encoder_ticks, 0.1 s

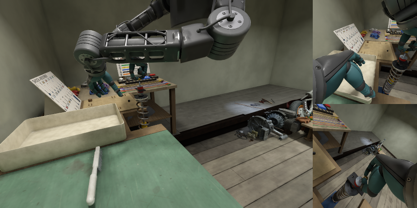R joints 61 15 -91 92 93 -102 -119, 319 -18 1035, 0 -1 -100, -94 -34 0, 3, tips 18 33 107, 19 56 108, 6 45 63, -11 43 55. L joints 28 32 -35 84 84 -75 -29, 480 128 1032, -43 -25 -87, -51 86 0, 91, tips 15 6 124, 21 -99 125, 4 -100 125, -13 -99 121. Torso joints 572. Base. Camera 517 737 1182, -33 -88 -35, -93 37 -7
2739,2220,1015,3099,3106,885,697,3,18,33,107,19,56,108,6,45,63,-11,43,55,2363,2415,1650,3006,3006,1191,1717,91,15,6,124,21,-99,125,4,-100,125,-13,-99,121,572,0,0,2048

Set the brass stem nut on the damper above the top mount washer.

2736,2219,1013,3095,3104,886,689,0,17,37,104,21,45,101,6,44,63,-11,43,55,2363,2415,1650,3006,3006,1191,1717,91,15,6,124,21,-100,125,4,-100,125,-13,-99,122,572,0,0,2048
